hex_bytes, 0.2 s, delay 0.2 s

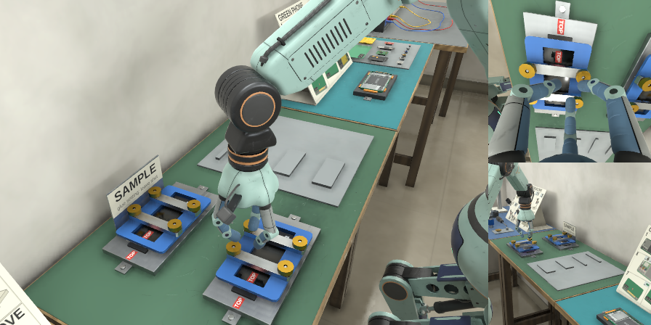R -3 477 492, -1 100 0, -63 0 77, 30, tips 0 -23 146, 18 13 146, -19 13 146. Base. Camera 554, -1 56 83, 100 2 0

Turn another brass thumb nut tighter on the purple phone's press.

7396AE80C8017F932CC50800800800800800800800800800800800800
